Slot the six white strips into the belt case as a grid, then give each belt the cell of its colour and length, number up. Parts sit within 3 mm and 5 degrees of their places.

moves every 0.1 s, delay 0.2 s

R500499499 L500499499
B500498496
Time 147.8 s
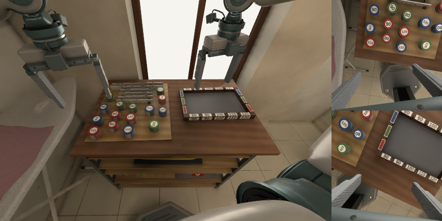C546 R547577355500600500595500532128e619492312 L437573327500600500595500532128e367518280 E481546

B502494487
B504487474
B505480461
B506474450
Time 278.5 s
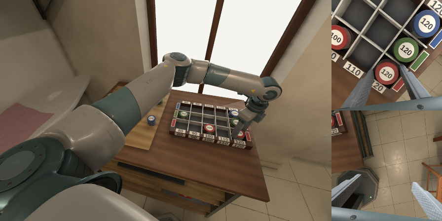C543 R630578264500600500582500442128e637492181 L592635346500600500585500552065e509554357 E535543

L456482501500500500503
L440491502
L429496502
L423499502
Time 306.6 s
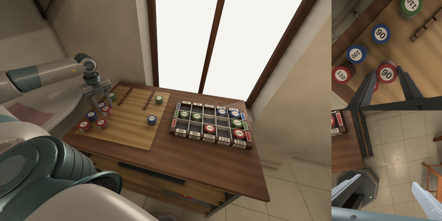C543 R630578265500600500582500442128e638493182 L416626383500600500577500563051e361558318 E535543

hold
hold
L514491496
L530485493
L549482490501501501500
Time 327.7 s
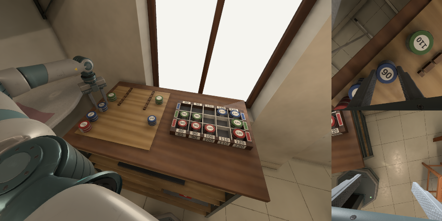C543 R630578265500600500582500442128e638493182 L401636402500600500577500564051e365557325 E535543

L500470499
hold
hold
hold
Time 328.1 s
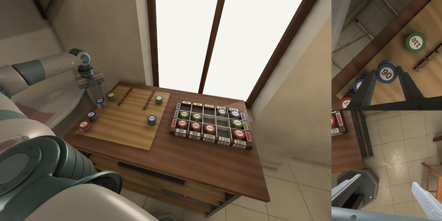C543 R630578265500600500582500442128e638493182 L401627402500600500577500564051e365557324 E535543

hold
L515491498
L531484497
L550481496
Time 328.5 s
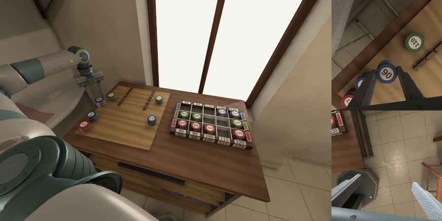C543 R630578265500600500582500442128e638493182 L401626402500600500577500564051e365557325 E535543

L562483496500501500500
L569489495
L572494495500501500500
L573497494
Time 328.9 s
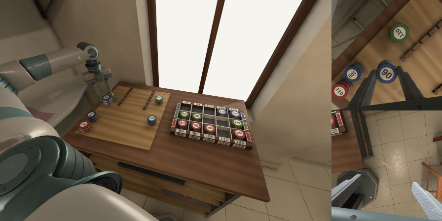C543 R630578265500600500582500442128e638493182 L418621401500600500577500564051e369555331 E535543

Re500500502 L573498494500501500500e532493535
L573498494e535492536
L573498495500501499500e538492536
L573498495500501499500e540492535
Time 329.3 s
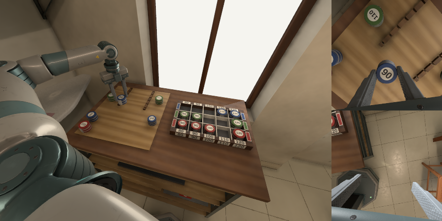C543 R630578265500600500582500442128e638492182 L441620399499600500578501563051e379554342 E535543

L573499495e545493536
L572498495e548492535
L572498495500501500500
L573498495
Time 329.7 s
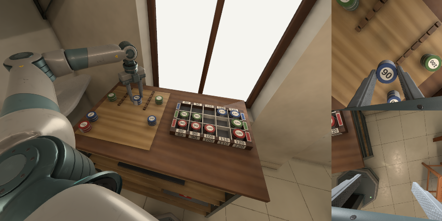C543 R630578265500600500582500442128e638492182 L464621398500600500578500562051e392551353 E535543

L573498495
L573499495500501499500
L572499495
L572499495501501499500e563496523
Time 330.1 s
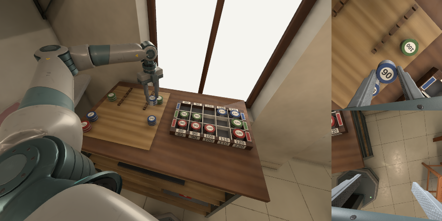C543 R630578265500600500582500442128e638492182 L487620397499600500579501562051e410549363 E535543

L572498495501501500500e565494520
L572498495e566496517
L573498495e569496514
L573499495500501499500
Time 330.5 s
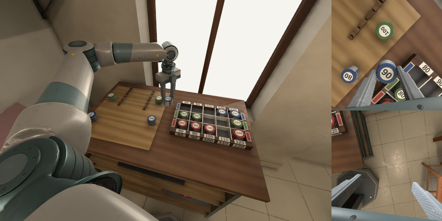C543 R630578264500600500582500442128e638492181 L510620396499600500579501561051e429548370 E535543

L572499495
L572499495
L569499495501501499500
L556504496
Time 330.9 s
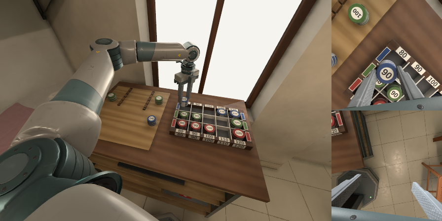C543 R630579264500600500582500442128e637492181 L533620394500600499580501560051e451548372 E535543

L540509497
L522519499
L509527499
L502534499500501500500
